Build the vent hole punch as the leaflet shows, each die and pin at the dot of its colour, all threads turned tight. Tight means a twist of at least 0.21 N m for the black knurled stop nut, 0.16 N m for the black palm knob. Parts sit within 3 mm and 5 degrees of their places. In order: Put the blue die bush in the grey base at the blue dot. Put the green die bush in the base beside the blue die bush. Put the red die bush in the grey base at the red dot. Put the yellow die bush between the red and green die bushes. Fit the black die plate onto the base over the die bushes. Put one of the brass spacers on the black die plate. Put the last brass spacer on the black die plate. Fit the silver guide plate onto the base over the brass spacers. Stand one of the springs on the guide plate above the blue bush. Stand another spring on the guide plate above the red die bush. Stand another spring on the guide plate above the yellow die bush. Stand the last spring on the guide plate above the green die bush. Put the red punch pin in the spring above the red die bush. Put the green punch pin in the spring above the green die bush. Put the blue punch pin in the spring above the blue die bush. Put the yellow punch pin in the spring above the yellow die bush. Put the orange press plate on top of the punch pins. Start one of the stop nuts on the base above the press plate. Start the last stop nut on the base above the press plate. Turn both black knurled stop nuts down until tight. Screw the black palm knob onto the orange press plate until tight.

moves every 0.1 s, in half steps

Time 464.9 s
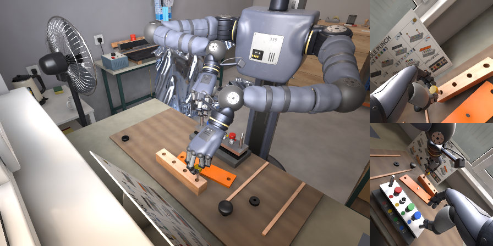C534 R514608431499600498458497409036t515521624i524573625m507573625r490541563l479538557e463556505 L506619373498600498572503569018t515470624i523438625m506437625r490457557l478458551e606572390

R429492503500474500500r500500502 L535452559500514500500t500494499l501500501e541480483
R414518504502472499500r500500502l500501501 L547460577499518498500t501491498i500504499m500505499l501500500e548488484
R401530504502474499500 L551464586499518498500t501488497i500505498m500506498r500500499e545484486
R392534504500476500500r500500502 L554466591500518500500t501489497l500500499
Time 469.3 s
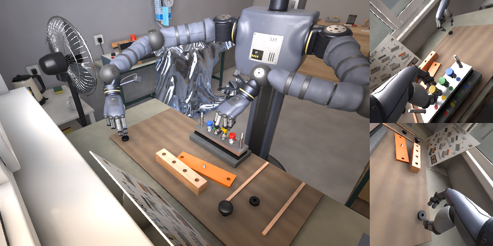C534 R434631433500600500526500403037t515521624i524573625m507573625r490541566l479539559e460568524 L532620418497600498591503542017t516470624i524438625m506438626r490458558l478459553e625575386

L502502499t500493498
L502492499m500504498
L500478500r500499499
L500466500l501499499e497474495
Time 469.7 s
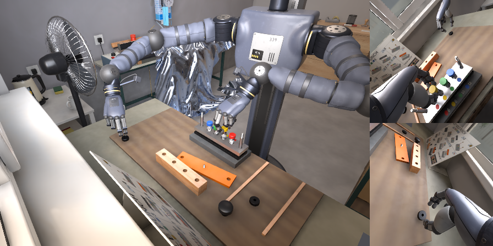C534 R434631433500600500526500403037t515521624i524573625m507573625r490541566l479539559e460568524 L532617417498600499591503542017t516470624i524438625m506438625r490457557l478459552e625574386

L501462502t500492498m500505498r500499499
L501462502t500491498
L500462500r500500499l500500499
L500468500i499504499
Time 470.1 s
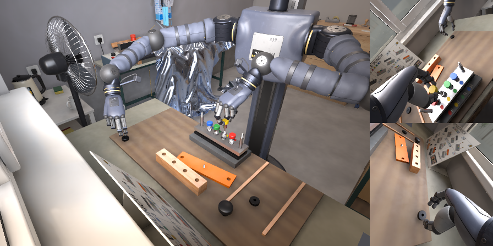C534 R434631433500600500526500403037t515521624i524573625m507573625r490541566l479539559e460568525 L532609417497600498591503542017t516470624i524438625m506438625r490457556l478458551e624569385

L500474500i499503499
L501484502
L500490500t499492498
hold
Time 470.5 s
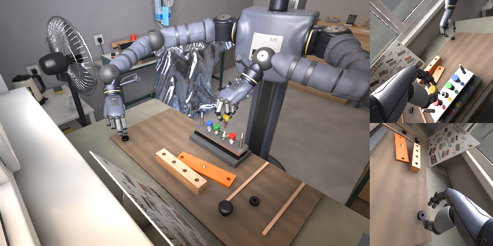C534 R434631433500600500526500403037t515521624i524573625m507573625r490541566l479539559e460568525 L532606418498600498591503542017t515470624i524438625m506438625r490457556l478458551e624567385

hold
hold
hold
Lm500504499
hold
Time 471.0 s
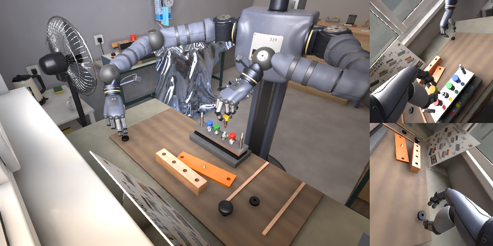C534 R434631433500600500526500403037t515521624i524573625m507573625r490541566l479539559e460568525 L532606418498600498591503542017t515470624i524438625m506437626r490457556l478458551e624567385

Lt500493498
Lt501493498m500505498
hold
L501504502501500502500
